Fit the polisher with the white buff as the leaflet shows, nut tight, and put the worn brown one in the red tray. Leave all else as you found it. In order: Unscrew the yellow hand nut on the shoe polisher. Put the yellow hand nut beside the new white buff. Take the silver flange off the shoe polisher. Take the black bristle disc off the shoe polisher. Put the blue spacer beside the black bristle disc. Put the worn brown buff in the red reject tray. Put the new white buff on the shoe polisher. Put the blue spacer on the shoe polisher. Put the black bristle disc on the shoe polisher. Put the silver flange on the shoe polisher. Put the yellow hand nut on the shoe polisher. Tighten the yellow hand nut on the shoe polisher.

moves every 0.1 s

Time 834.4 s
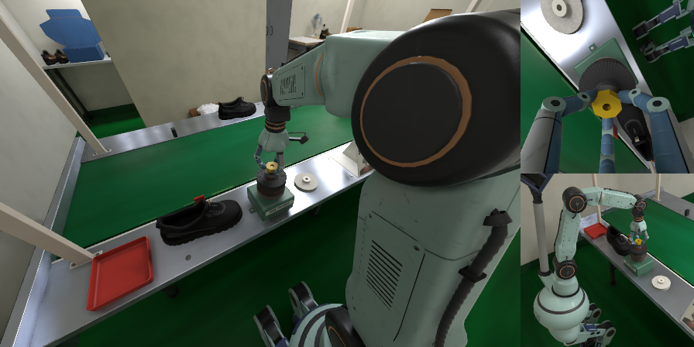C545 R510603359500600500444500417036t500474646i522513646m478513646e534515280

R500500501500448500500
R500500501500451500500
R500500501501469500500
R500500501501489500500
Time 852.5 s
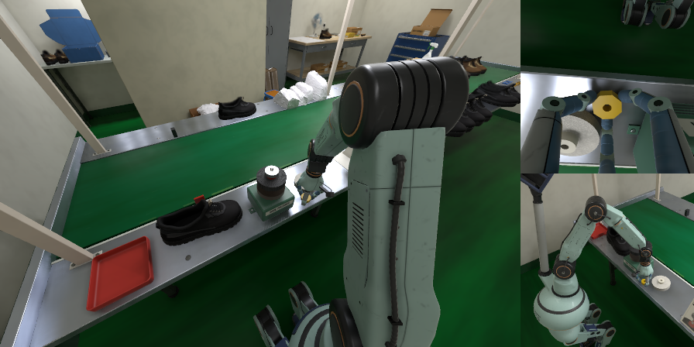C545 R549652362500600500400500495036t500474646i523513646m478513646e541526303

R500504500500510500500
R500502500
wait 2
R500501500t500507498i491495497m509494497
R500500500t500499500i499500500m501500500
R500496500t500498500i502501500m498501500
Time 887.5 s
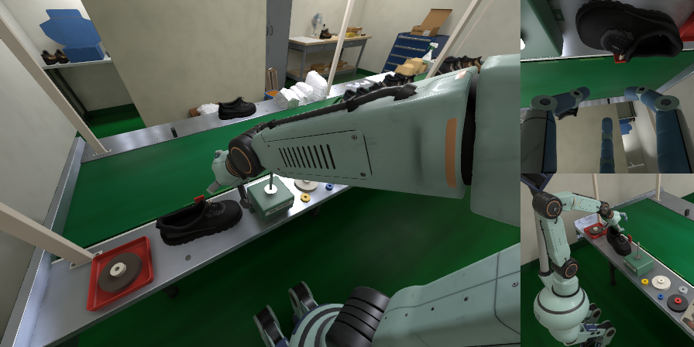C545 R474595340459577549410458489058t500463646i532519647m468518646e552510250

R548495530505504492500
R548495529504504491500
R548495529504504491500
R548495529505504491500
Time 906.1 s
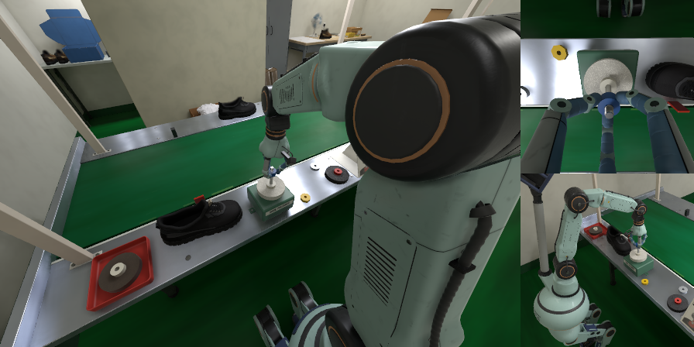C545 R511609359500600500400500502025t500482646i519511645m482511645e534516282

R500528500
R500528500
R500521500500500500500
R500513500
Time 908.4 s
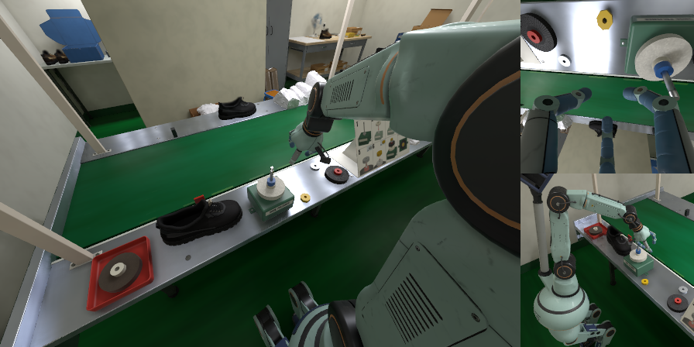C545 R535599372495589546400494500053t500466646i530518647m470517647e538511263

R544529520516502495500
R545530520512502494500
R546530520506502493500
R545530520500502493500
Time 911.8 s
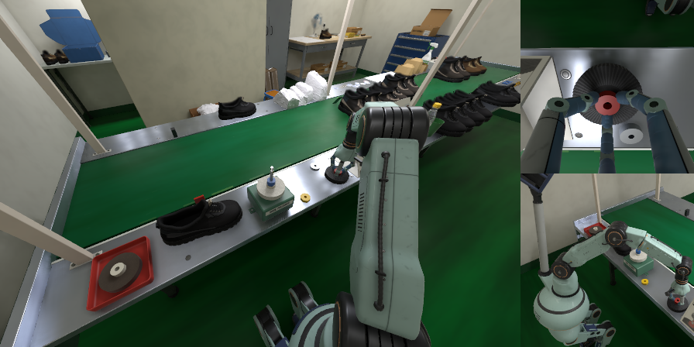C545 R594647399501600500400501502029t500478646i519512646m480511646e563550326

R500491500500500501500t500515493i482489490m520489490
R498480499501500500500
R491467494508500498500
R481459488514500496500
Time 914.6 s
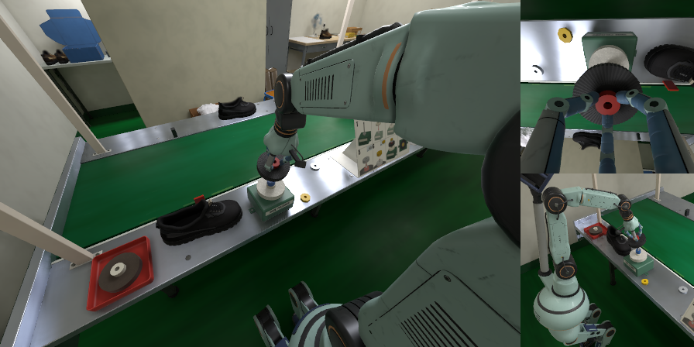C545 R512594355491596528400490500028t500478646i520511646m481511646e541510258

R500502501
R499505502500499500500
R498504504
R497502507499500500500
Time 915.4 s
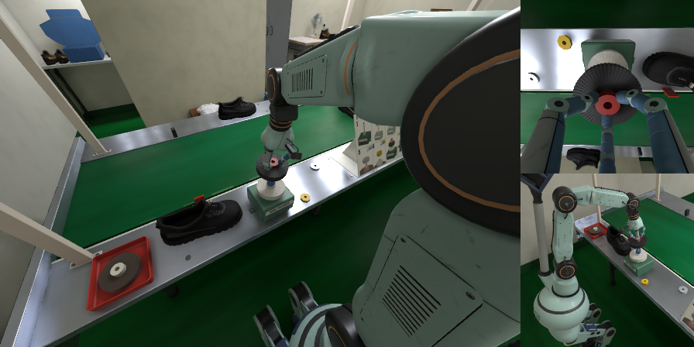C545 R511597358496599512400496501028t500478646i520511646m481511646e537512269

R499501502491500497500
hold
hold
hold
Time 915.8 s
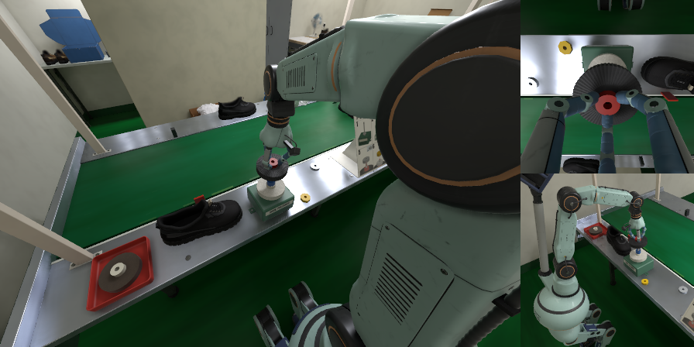C545 R511597358497600507400497501028t500478646i520511646m481511646e536513274

R500503499499500500500
R500505500498500499500
R500506501497500499500
R500507501497500499500
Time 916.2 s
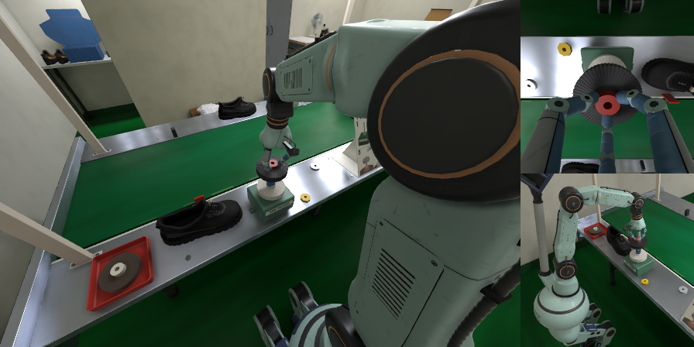C545 R511599359498600504400498501028t500478646i520511646m481511646e535514276

R500507501497500499500
R499509502496500499500
R499518502
R500526501
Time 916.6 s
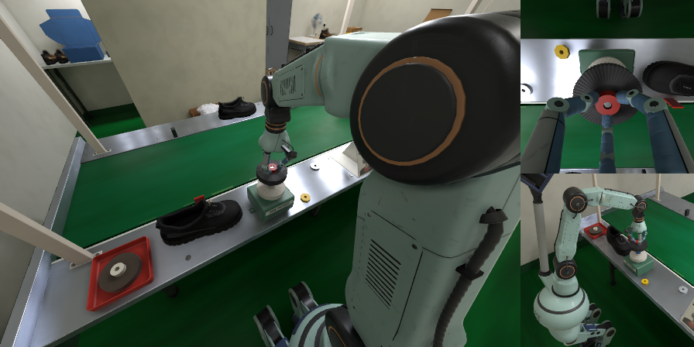C545 R510606359500600500400500501028t500478646i520511646m481511646e534515280

R500524500
R500517500
R500508500
R500502500
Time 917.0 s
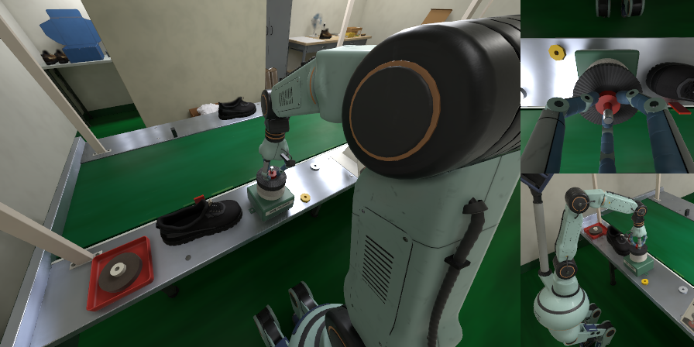C545 R510612359500600500400500501028t500478646i520511646m481511646e533516283

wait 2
Rt500508497i489494495m510495496
R500499500t500500501i499500500m501500500
R500493500t500498500i502501500m498501500
R500485500501500500500t500496500i503502500m497502500
R501470499507500502500t500490499i509505499m491505499
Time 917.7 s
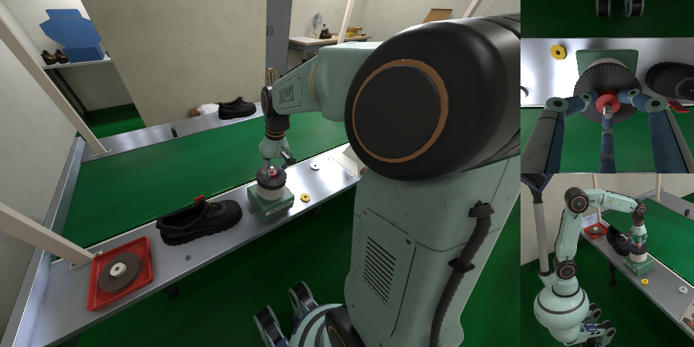C545 R510610359500600500400500501033t500476647i522513647m479513647e534516281

R505460497514500504500t500481500i516509500m484509500
R520467490517500505500t500485500i513507500m486507500
R536483487517500504500m491504500
R543503497518501501500
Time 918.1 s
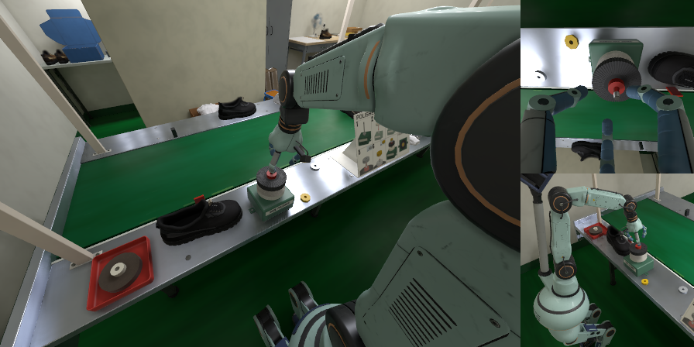C545 R518596357493597524400493500066t500459647i535520647m465520647e539511261

R544519510518501499500
R540527523517501498500
R537529532517501497500
R534528536514502496500
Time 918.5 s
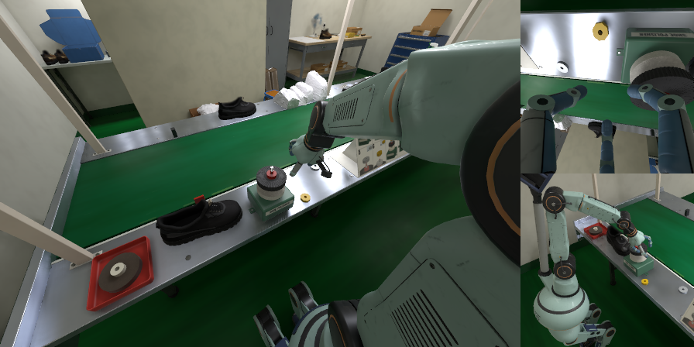C545 R534604364494589545400493499067t500458647i536521646m464521646e538511259

R533527538510502496500
R531527540505502496500
R529527541501502496500
R529528542497501496500
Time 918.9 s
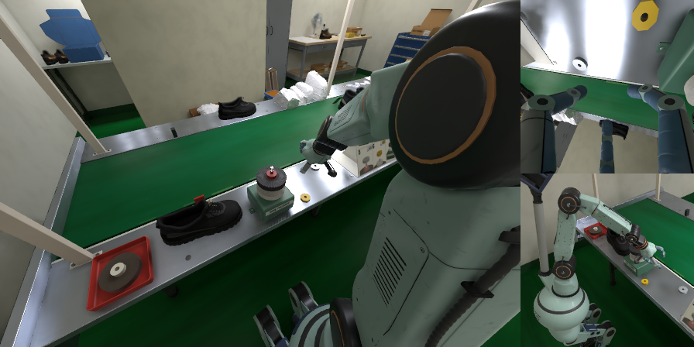C545 R549616383500584555400499501067t500458647i536521646m464521646e539514278

R529528543493501497500
R527527544490501498500
R527527543487500499500
R527529542484500499500
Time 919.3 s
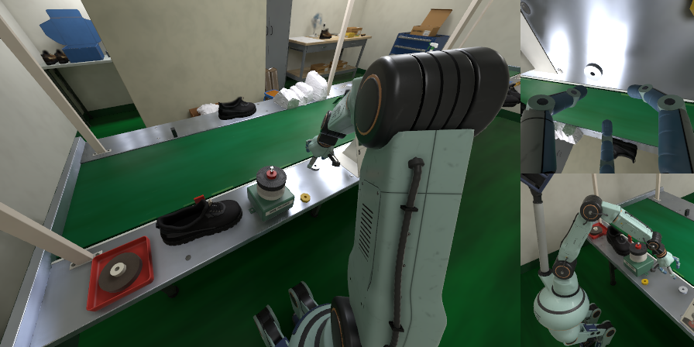C545 R561628401503591542400502502067t500458647i536521646m464521646e544525303

R526532539483500500500
R520535532483500501500
R514536523483500502500
R507527513483500502500
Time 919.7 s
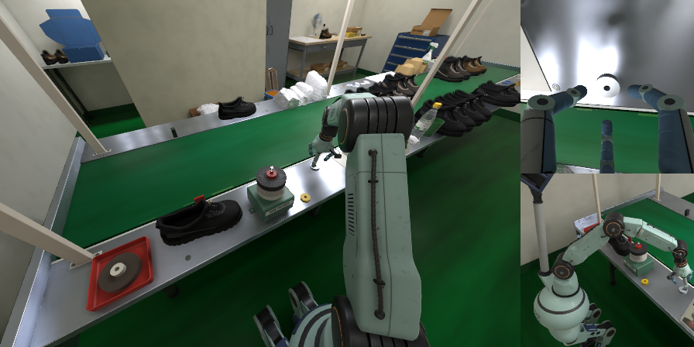C545 R570642414502599516400502501067t500458647i536521646m464521646e552547326

R503517506484500502500
R500508502490500502500
hold
R500499499500500500500
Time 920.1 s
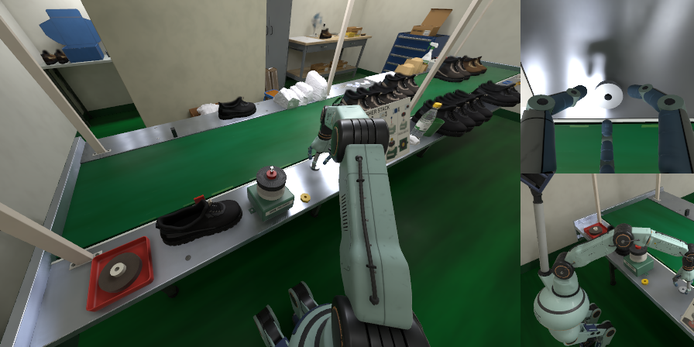C545 R571647415499600500400499501067t500458647i536521646m464521646e555560333

hold
R500501500t500505500i496498500m504498500
R499507500
R499512499t500505500i496498500m504498500
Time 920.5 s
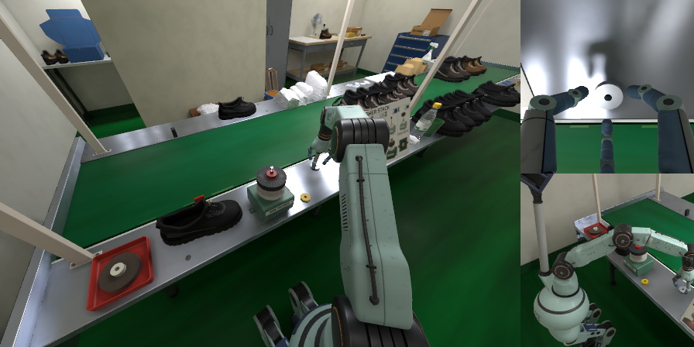C545 R571648415500600500400500501062t500462647i534520647m466519647e555560334

R500514499t500505500i496498500m504498500
R500512499t500505500i496498500m504498500
R500507499t500505500i496498500m504498500
R500502500t500505500i496498500m504498500
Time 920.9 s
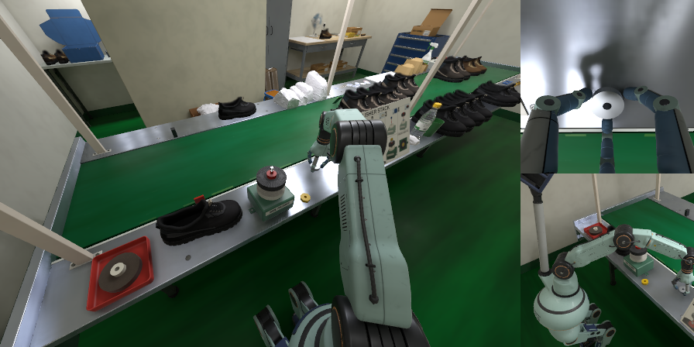C545 R571652414500600500400500501052t500467647i530517646m470517646e555561334

Rt500505500i496498500m504498500
Rt500505500i496498500m504498500
Rt500501500i496498500m499500500
Rt500501500i499499500m501499500
Rt500506498i493496498m507495498
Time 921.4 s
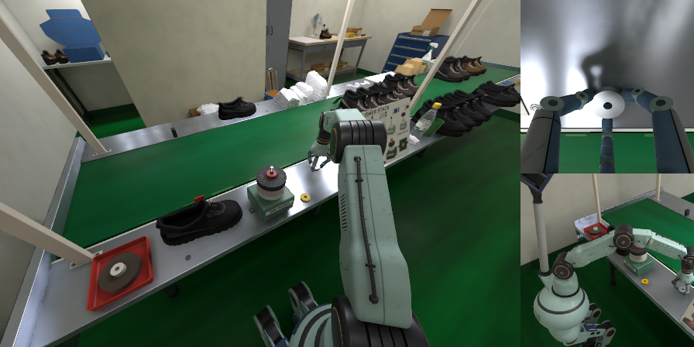C545 R571652414500600500400500501046t500471647i527516647m472516647e555561334

Rt500511496i488493495m515492495
Rt500515495i483491493m518490493
R500499500
R499490500t500513495
R498478499501500500500i484490493
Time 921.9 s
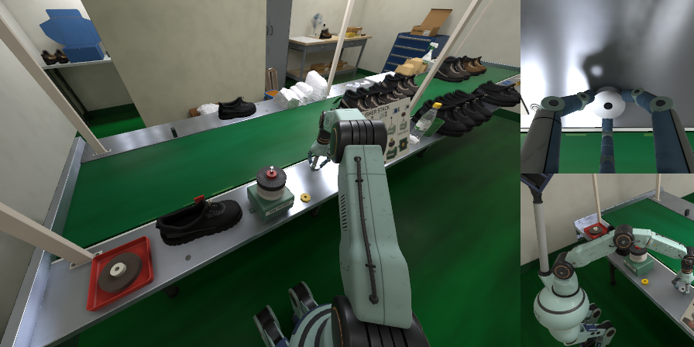C545 R571651414500600500400500501042t500473646i526515646m474515646e554560334

R493466492507500499500
R485458484514500498500
R477457476518500498500
R473461471518500499500
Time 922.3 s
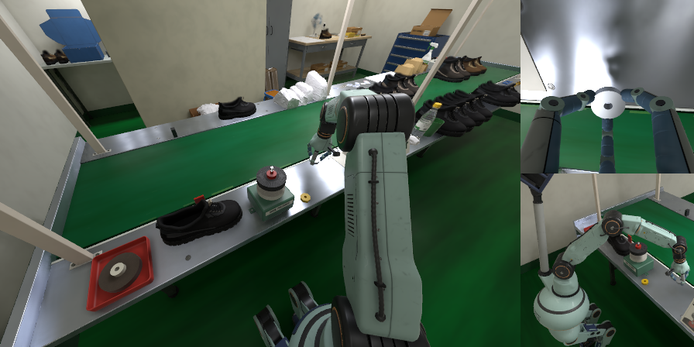C545 R565635409502598518400502501042t500473646i526515646m474515646e549539319

R470466468517500500500
R468469467517500501500
R468469467517500501500
R469469467517500502500
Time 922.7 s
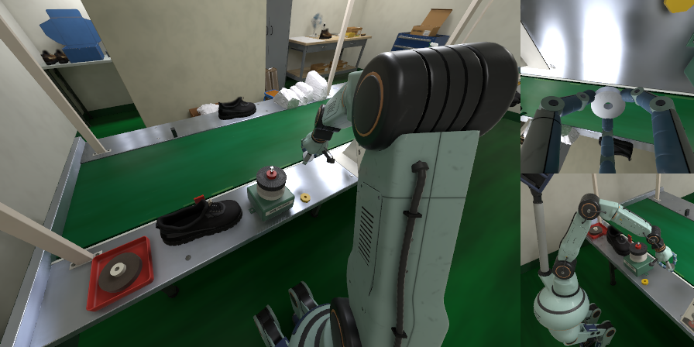C545 R551620395501590544400501501042t500473646i526515646m474515646e541520294

R469470467515499504500
R469470467512499504500
R468469468509499505500
R467469469506498506500
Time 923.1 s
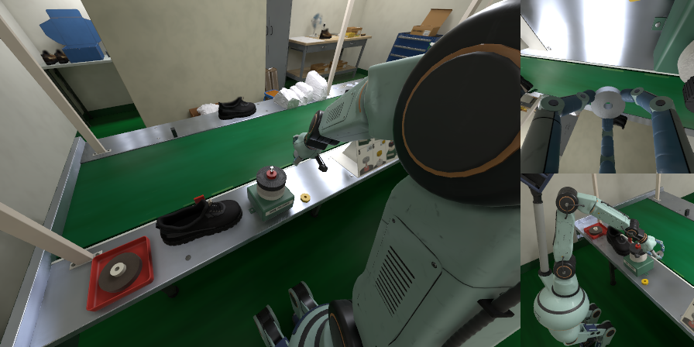C545 R537607382496579561400495500042t500473646i526515646m474515646e538512270

R468469469502498506500
R467469469497498505500
R465471469491497504500
R465476469487497503500
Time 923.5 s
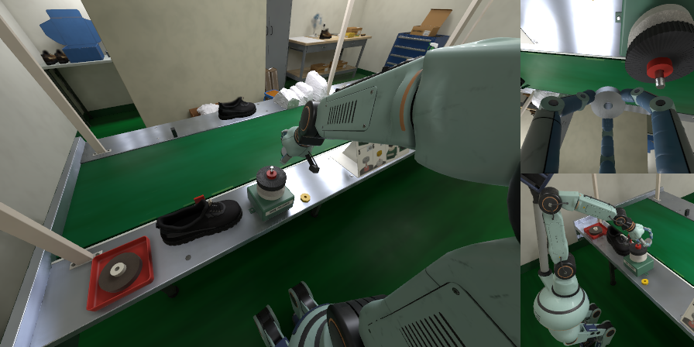C545 R523594368488580559401488497042t500473646i526515646m474515646e540510252

R468494472483498502500
R472511476481499500500
R482520486481499497500
R492520495482499496500
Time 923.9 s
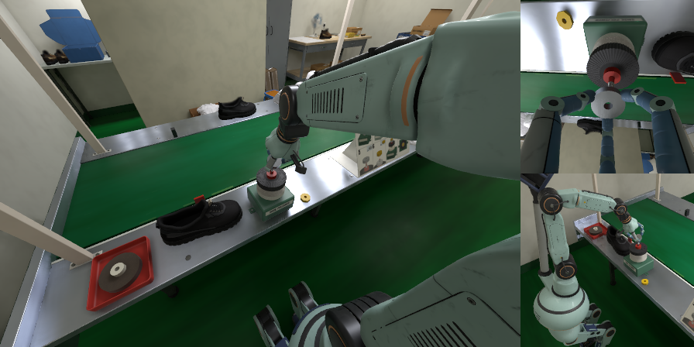C545 R512595357488591541401487499042t500473646i526515646m474515646e542510255

R498513500489500497500
R500505501496500499500
hold
hold
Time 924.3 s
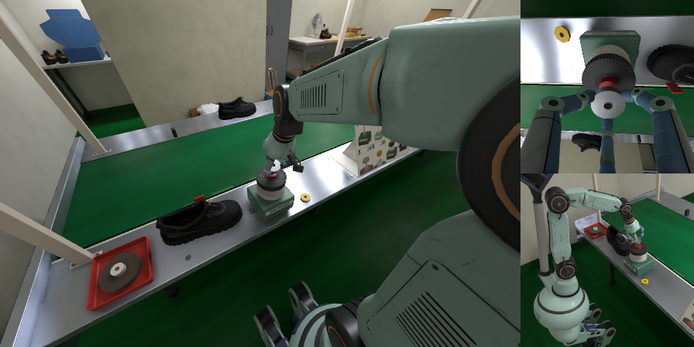C545 R511599357491595528400490500042t500473646i526515646m474515646e540511261

R500503501
R501505502
R500504504
R498502507499500500500
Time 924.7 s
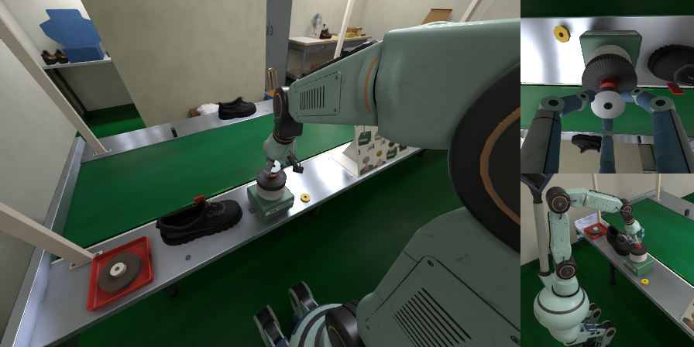C545 R511601357491596528400490500042t500473646i526515646m474515646e539511262

R498502506494500498500
R499503503489500496500
R499503501486500496500
R499503500486500496500
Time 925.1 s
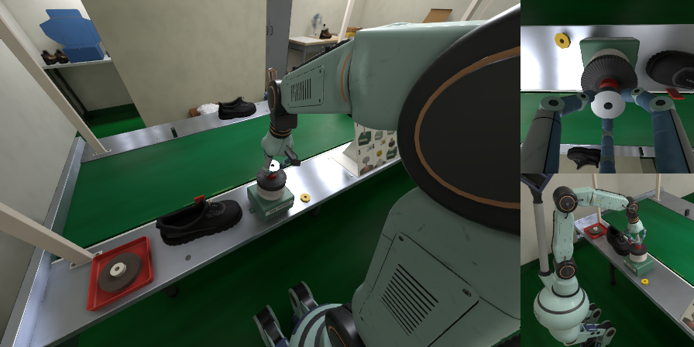C545 R511602359495599514400495501042t500473646i526515646m474515646e537512271

R500502500491500497500t500512496i484491494m516489493
hold
hold
R500503499499500500500
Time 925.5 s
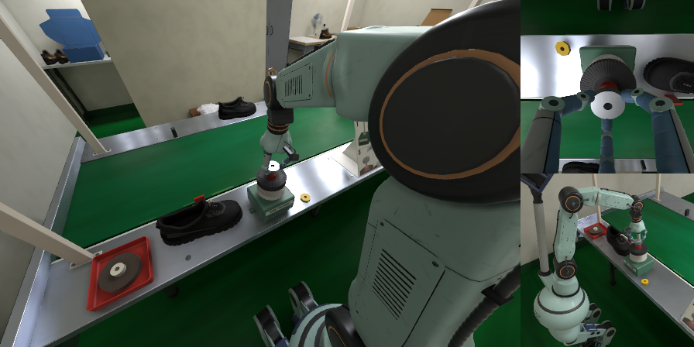C545 R511602359498600507400498502042t500473646i525516646m473515646e536514275

R500505499498500499500
R500506499498500499500
R500507500498500499500i486490494m518491493
R499508501497500499500
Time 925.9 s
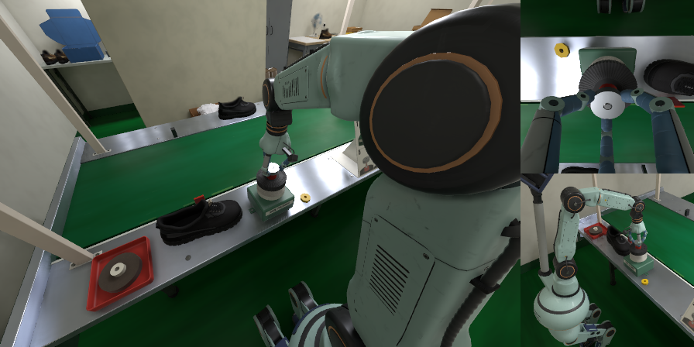C545 R511605359499600504400499502042t500472646i525516646m473515646e535515278

R499508502496500499500
R499507501
R500505500
R500503500
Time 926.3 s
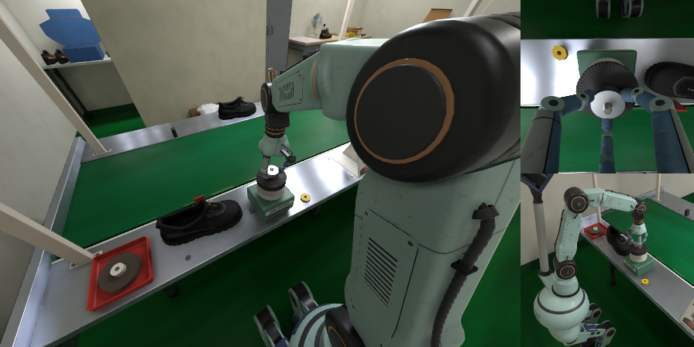C545 R510608359500600500400500502042t500472646i526515646m474515646e534516281

hold
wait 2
R500500500t500506498i492495497m508495497
R500498500t500501500i499500500m501500500
R500494500t500498500i502501500m498501500
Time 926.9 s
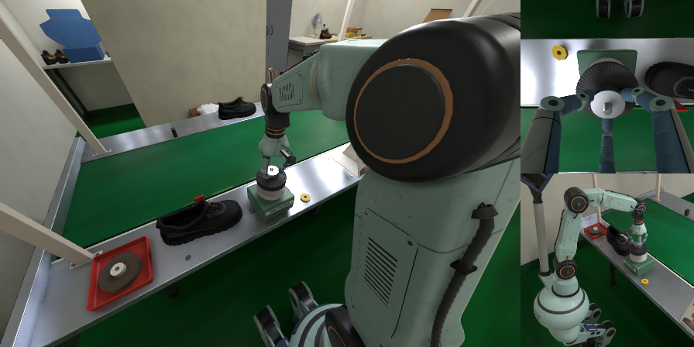C545 R510608359500600500400500502043t500472646i526515646m474515646e534516281

R500488500501499500500t500496500i503502500m496502500
R503477499506495502500t500491500i506504500m494503500
R509470499512492503500
R525482500516491503500t500495500i503502500
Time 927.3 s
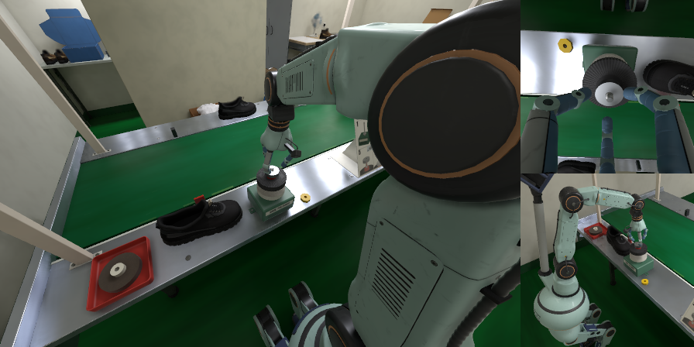C545 R512599359497600509400498495057t500464647i532518647m469518647e536513273

R540502502517491501500
R545519503515491498500
R543528502513491496500
R540534502509491495500
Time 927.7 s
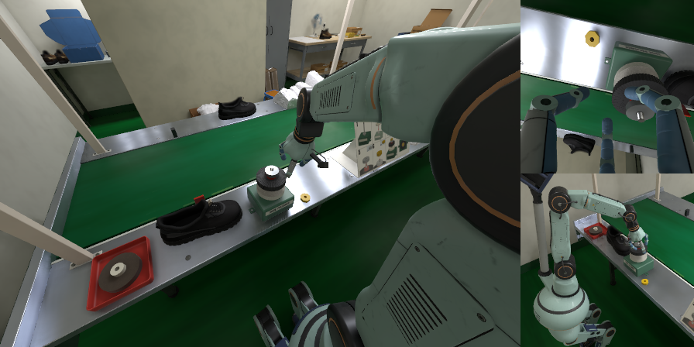C545 R529605361495595530402501480059t500462647i532519646m468519647e538511263

R536537503503491494500
R532541504496491493500
R527545504490491493500
R522548503487491495500
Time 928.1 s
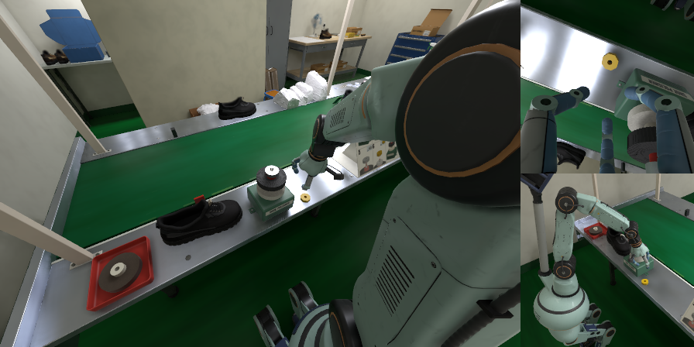C545 R543622362498597525406507466059t500462647i532519646m468519647e538513275

R516548503485491497500
R511544502484491498500
R506537501485491498500
R502526500491494499500
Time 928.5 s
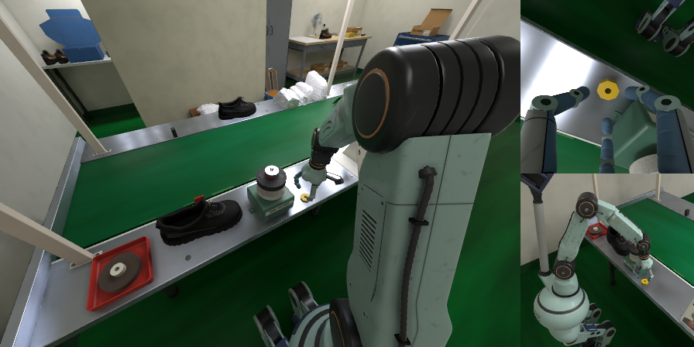C545 R549641362500600502412501453059t500462647i532519646m468519647e540522296

R500515500
R500506500
hold
R500500500
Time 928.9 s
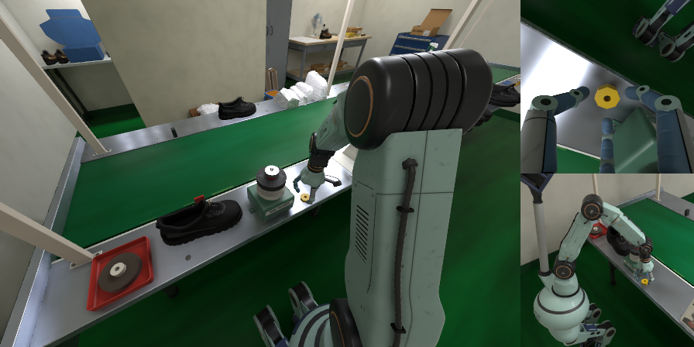C545 R549645362500600500413500451059t500462647i532519646m468519647e540524300

hold
R500501500t500505500i496498500m505497500
R499507501
R499514501t500505500i496498500
R499515501t500505500i496497500m505497500
